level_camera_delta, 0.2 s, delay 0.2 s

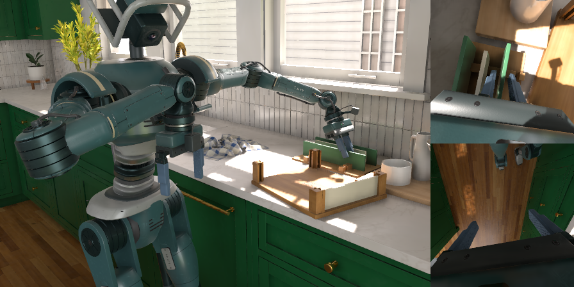R -85 346 922, 0 100 0, 56 0 83, 110. L 463 486 1515, 30 87 -38, -79 0 -62, 26. Base. Camera 545, -1 27 96, 100 4 0

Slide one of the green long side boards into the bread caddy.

R500500500 L500505500500500500474 B500500500
